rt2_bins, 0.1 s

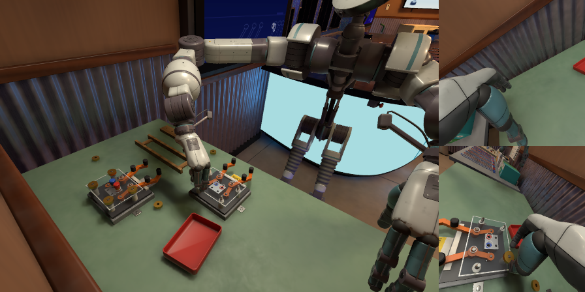R 742 -253 85, 2 3 -100, 57 82 4, 19, tips 9 28 153, 23 82 155, 8 54 93. L 812 219 240, 0 -1 -100, -100 0 0, 119, tips 21 14 152, 30 -130 154, 6 -130 154. Base. Camera 1166 81 600, -70 -44 -56, -55 84 4

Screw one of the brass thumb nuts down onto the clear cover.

0 121 121 128 128 128 128 228 130 129 128 128 128 128 128 128 128 128 128 128 128 128 128 0 128 128 128 128 128 128 128 128 128 128 128 128
